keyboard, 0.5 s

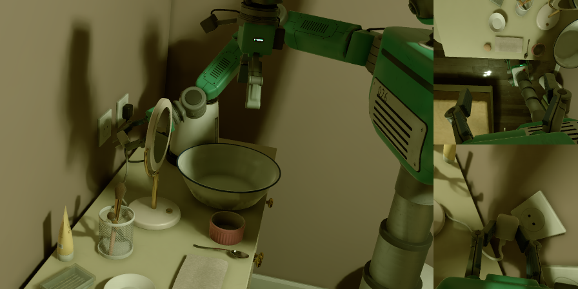R -184 628 1334, -82 45 -36, -56 -45 69, 36. L 89 312 898, 0 100 0, -7 0 100, 116. Camera 775, 5 42 91, 99 -11 0

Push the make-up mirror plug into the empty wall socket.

R> a2 r7 w3 k13 e14 j5 x9
